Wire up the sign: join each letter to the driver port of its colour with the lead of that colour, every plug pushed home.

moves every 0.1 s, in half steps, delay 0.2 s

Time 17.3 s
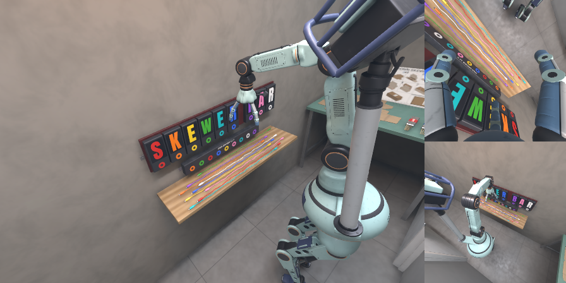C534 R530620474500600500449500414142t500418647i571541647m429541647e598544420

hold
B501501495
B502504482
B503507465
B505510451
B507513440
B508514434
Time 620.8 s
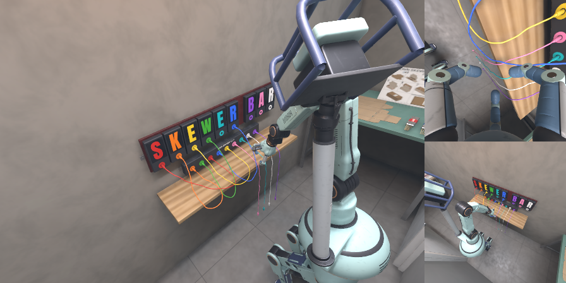C534 R552690473477591534523471593052t500466636i529517635m470517636e593563405

R508508501
hold
hold
R521540510499494492500
R542580517499486484500
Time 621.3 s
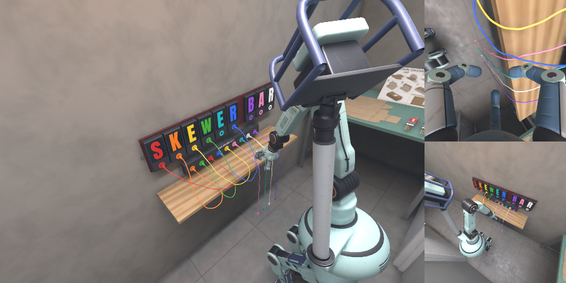C534 R557699474484593533516470594052t500466636i529517635m470517636e588566414

R547596520497484483500
R550596518496484485500
R552596519496484489500
R550592518495486491500
R550592518497486493500
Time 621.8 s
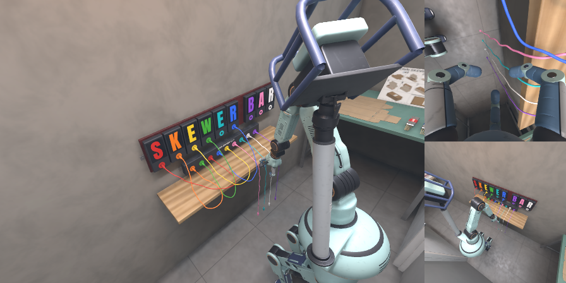C534 R567719478491595529501471596052t500466636i529517635m470517636e581577433

R550592518499486496500
R550594516498488498500
R550592518500488500500
R550592518502488502500
R550594516501490504500
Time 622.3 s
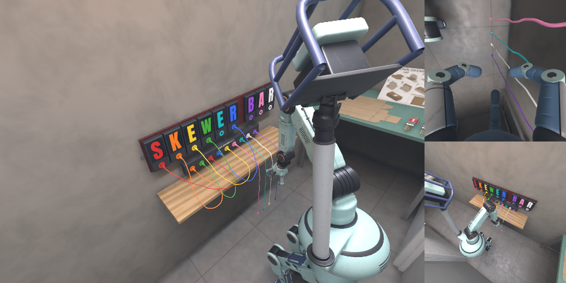C534 R580743482493596525488474596052t500466636i529517635m470517636e582598458

R548594516503490507500
R550596518505490507500
R552596519507492507500
R550594516509492510500
R548592518512490510500
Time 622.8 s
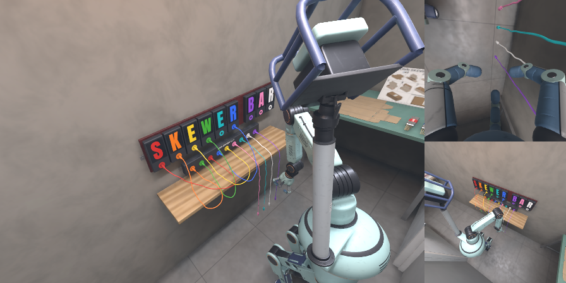C534 R594772488485596525478472593052t500466636i529517635m470517636e594625475

R545594520514490511500
R530594527515486509500
R514596535517480505500
R499592542520476501500
R488592547522474500500
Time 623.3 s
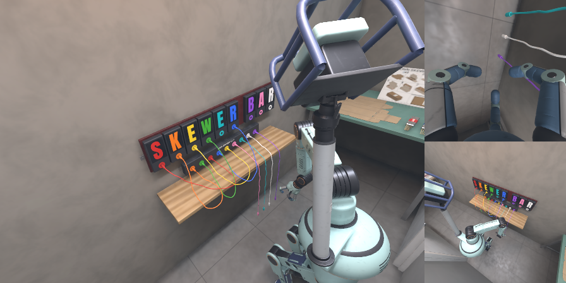C534 R606798494474591533472460587052t500466636i529517635m470517636e612655481

R484588546523474498500
R485578544523476498500
R488558533517482497500
R492536521512490498500
R496518512506496499500
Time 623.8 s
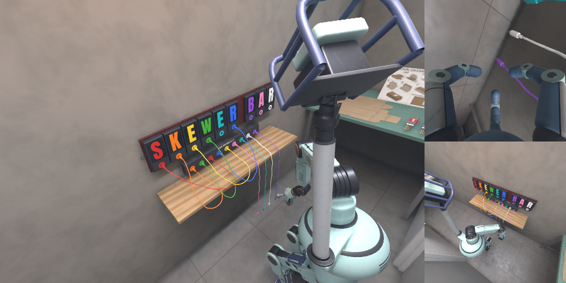C534 R603822506464583543453444569052t500466636i529517635m470517636e615684476

R499506504502498498500
hold
hold
hold
hold
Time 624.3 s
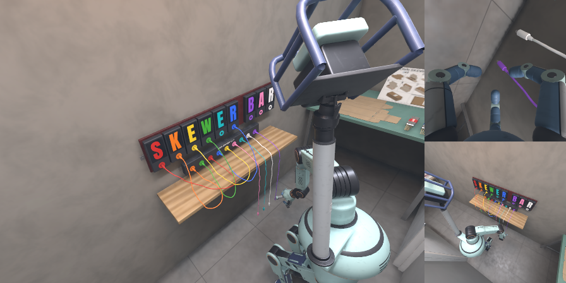C534 R603827508463581545449441563052t500466636i529517635m470517636e615690473

R493502507t500507497i496497497m504498496
R483506515
R471512526t500505498m504498498
R464516531t500500499i496498499m504497499
R469520527
R476522520m503498500
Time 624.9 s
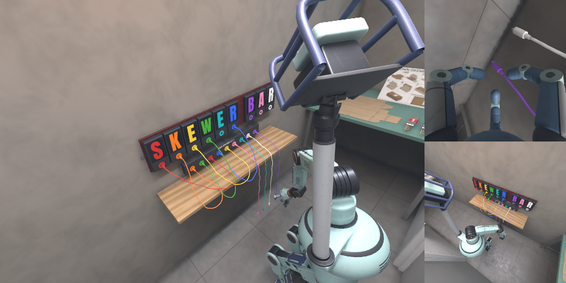C534 R598829513463581545449441563042t500472633i526515632m474515633e612692473

R488524512t500506498i490494496m510494496
R493526505t500502500i500499500m501500500
R498520502t500508497i492495495m508495495
R500514502t500500501i504502502m496502502
hold
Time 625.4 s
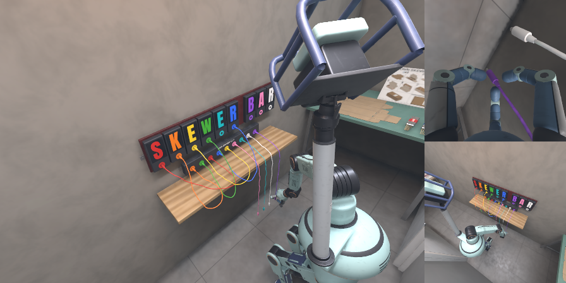C534 R593836516463581545449441563030t500474632i519511631m481511631e608699469

R500502500
hold
hold
Rt500506500i496498500m504498500
hold
Ri496498500m504498500
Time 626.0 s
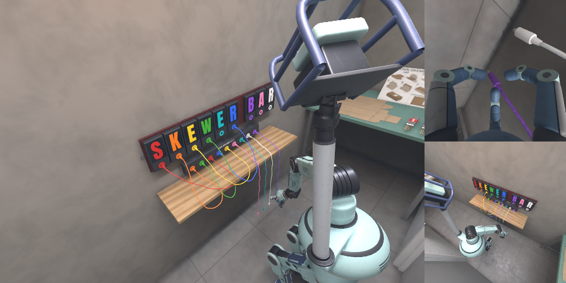C534 R593837517463581545449441563035t500475632i522512632m478512633e608701468

Rt500503500i496498500m504498500
Rt500502500i496498500m504498500
Rt500503500i496498500m504498500
Rt500503500i496498500m504498500
Rt500504500i496498500m504497500
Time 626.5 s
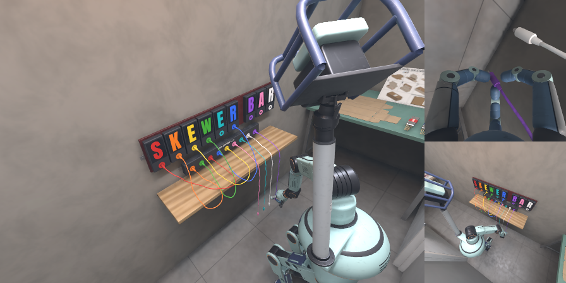C534 R593837517463581545449441563021t500482632i517509632m484509633e608701468

Rt500504500i496498500m504497500
Rt500504500i496497500m504497500
Rt500504500i500500499m501500500
Rt500503498i495497496m506497496
Rt500509493i485492488m515492487
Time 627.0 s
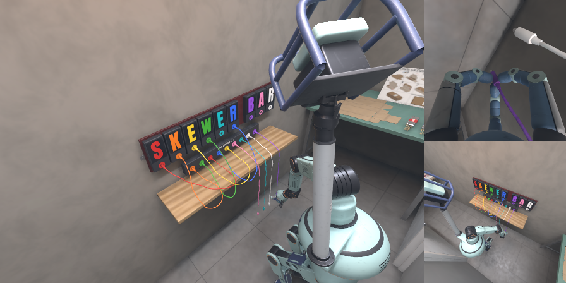C534 R593837517463581545449441563010t500487633i512506633m488506634e608701468

Rt500515487i478488480m522487478
Rt500516486i477488478m523487477
Ri477488479m523488478
Rt500515487
Ri477488479
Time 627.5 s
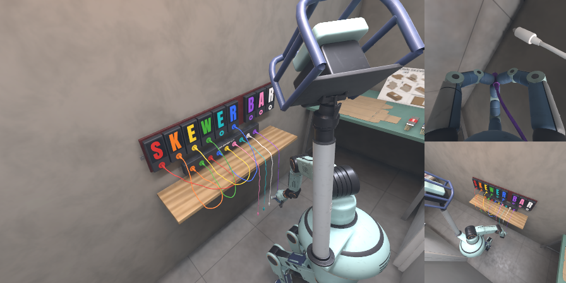C534 R593837517463581545449441563007t500489631i511505631m490505632e608701468

hold
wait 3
R500498498
R500494498
R500492500
R500490500
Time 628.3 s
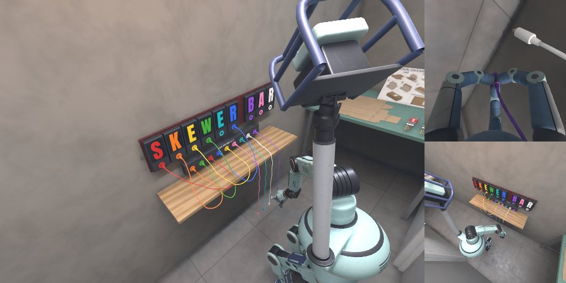C534 R593836517463581545449441563007t500490631i511506632m490506632e608701468

R500486500
hold
R500496500
R500500500t500514488i476489478
hold
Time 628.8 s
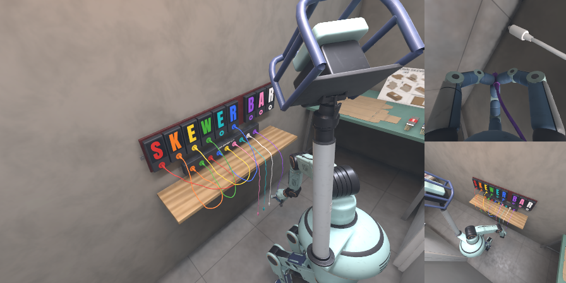C534 R593834517463581546449441563007t500490631i511506632m490506632e608698470

hold
hold
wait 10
Rt500514489i476490478m524488477
hold
hold
